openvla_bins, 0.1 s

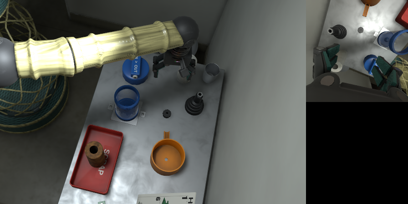R 66 -102 1160, -8 39 92, -100 -7 -5, 98. Base. Camera 1213, 7 -39 -92

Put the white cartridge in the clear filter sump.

141 117 135 128 128 128 223 128 128 128
